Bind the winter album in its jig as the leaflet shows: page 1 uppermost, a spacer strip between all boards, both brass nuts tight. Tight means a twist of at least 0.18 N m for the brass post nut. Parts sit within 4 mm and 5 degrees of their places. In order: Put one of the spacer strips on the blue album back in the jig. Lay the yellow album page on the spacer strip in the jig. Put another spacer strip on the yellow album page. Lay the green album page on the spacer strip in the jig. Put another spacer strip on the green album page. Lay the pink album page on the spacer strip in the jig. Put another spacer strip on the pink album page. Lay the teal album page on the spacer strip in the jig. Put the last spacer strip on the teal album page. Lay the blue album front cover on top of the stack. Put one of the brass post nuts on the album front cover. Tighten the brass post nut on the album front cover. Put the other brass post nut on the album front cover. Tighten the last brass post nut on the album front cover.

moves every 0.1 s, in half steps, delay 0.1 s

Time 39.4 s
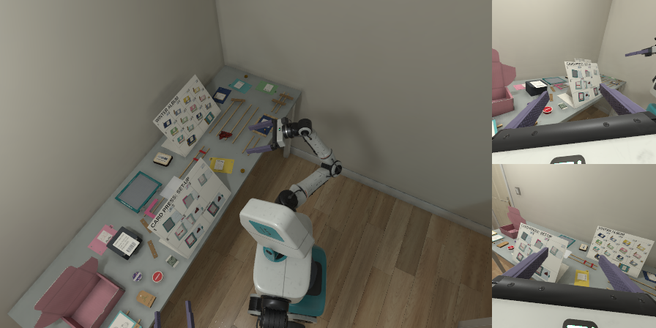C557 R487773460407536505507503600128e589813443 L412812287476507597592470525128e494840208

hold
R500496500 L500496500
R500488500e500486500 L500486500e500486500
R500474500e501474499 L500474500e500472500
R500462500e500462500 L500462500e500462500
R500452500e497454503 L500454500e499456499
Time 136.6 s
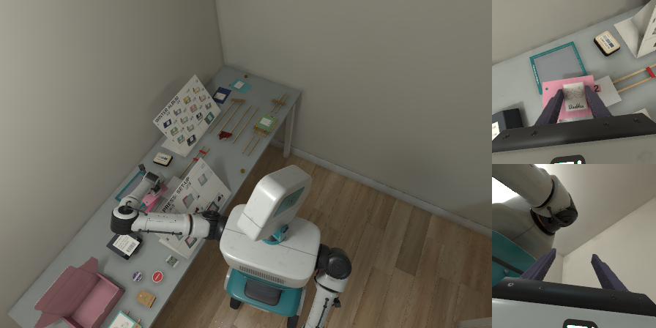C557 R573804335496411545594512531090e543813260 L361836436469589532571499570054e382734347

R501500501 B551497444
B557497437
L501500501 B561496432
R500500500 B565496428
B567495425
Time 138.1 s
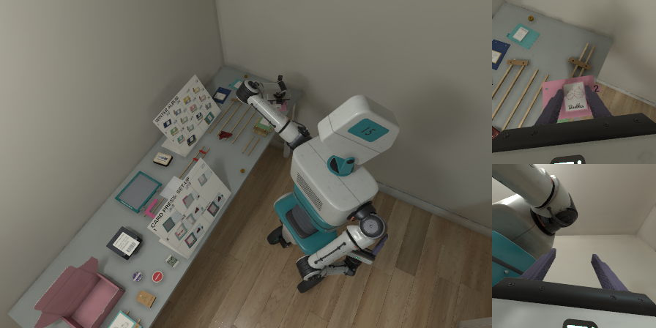C557 R621804360527411536591512460090e548813324 L532836577498589545600500505054e488734497

L496498499 B516500483
L496498499 B507500493
B503500502
B505500510
R501500501 B511500519
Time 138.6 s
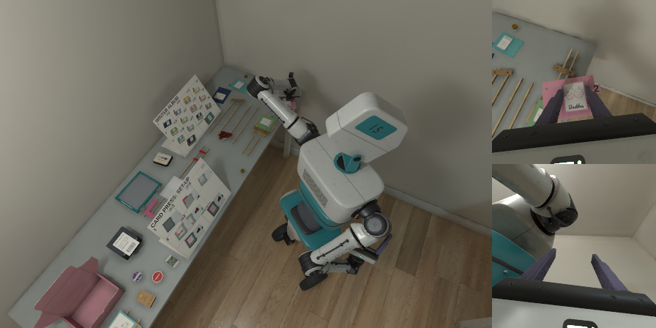C557 R625804360528411535589512457090e551813328 L543836580500589545600499501054e501734505

B517500527
L500500500 B522501535
B526501542
R500500503 B530501548
L500500500 B533502555
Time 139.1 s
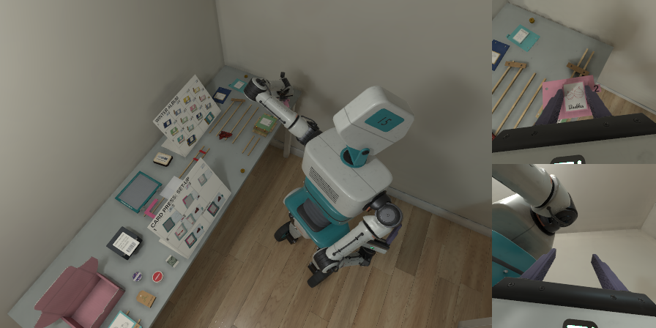C557 R639804373524411538594512469090e568813331 L529836581494589545599499514054e497734501

B537502561
L497502500 B540502566
B543503570
B545503575
B547503578
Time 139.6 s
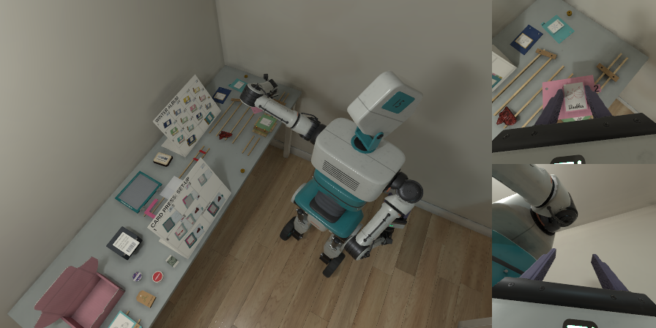C557 R662804403514411542599512493090e601813344 L504836577484589542593499537054e493734492

L499500499 B548504580
B549504581
B549504582
B549504583
R500500500 B549504582
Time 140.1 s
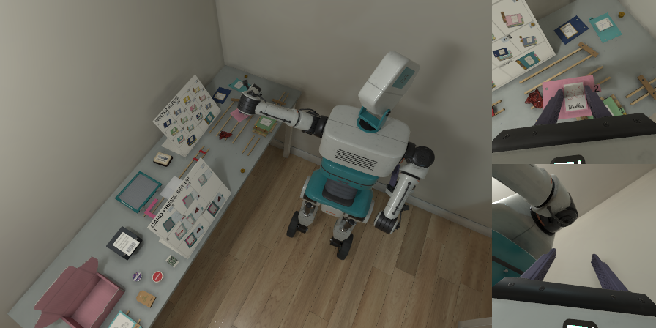C557 R678804446500411545597512523090e638813372 L475836564472589535577499564054e490734479

B548503580
B547503577
L500500500 B545503573
B542503569
B539502565
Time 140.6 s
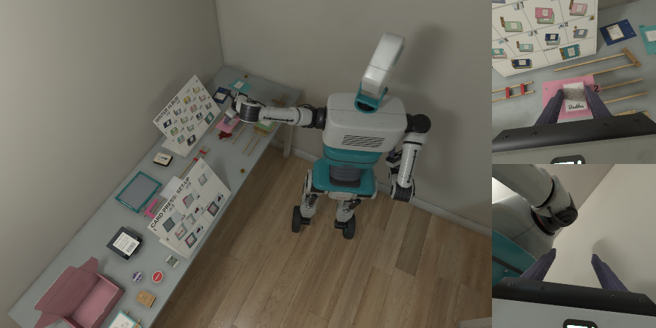C557 R680804495486411542584512553090e668813415 L450836542462589524553499585054e492734465

B536502560
B532502554
L499500501 B528502547
B524501540
L501500501 B520500533
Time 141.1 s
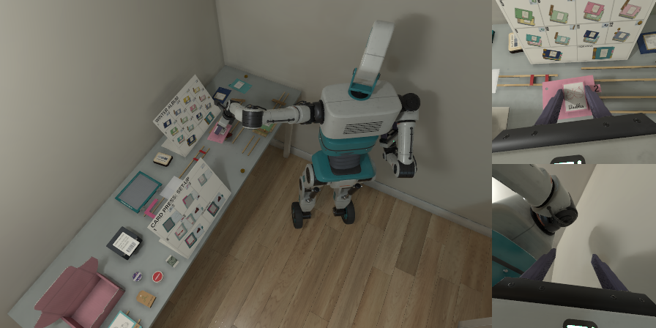C557 R674804521478411539573511567090e676813439 L439836526458589517536499593054e494734459

R501500499 B515500525
B510500517
L500500503 B505500509
hold
R501500499 L500498500
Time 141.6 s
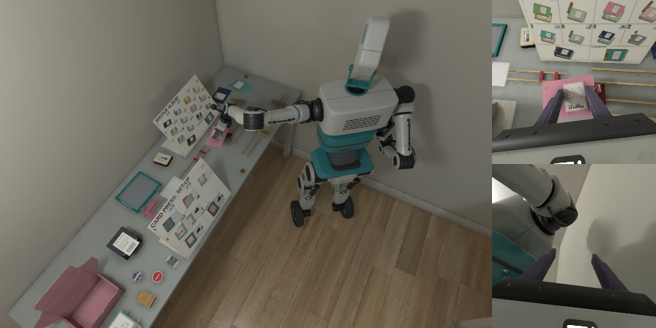C557 R671804531476411537568512572090e679813451 L436836520457589514530499596054e496734456

hold
hold
hold
L507502504
L519504512500502500500
L544510526500504500500
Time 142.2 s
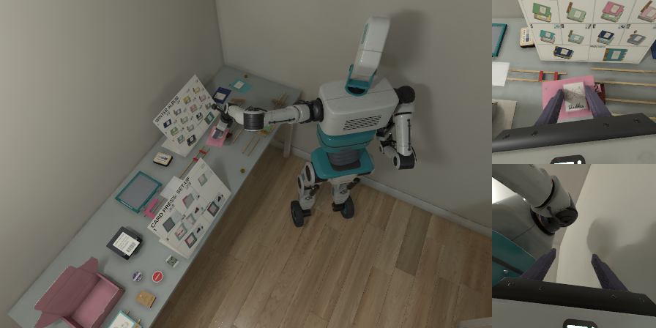C557 R671804531476411538568512572090e679813451 L437836520457589514530499595055e495734456

L566514540500506503500
L584518550500506503500
L593520555500506500500
L594520557500508500500
L594520557501508501500
